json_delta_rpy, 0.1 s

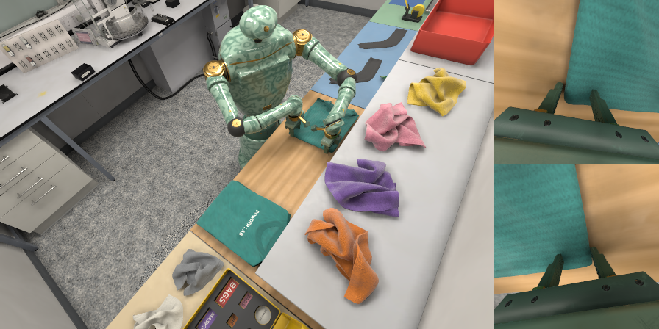R 390 57 30, -7 10 -99, 47 -87 -12, 52. L 571 152 29, -6 11 -99, -47 87 13, 52. Base. Camera 1162 -419 1054, -55 12 -82, 39 91 -12

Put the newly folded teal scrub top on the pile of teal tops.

{"right": {"position": {"x": -0.3, "y": -0.1, "z": -3.8}}, "left": {"position": {"x": 0.0, "y": 0.1, "z": -3.7}}}
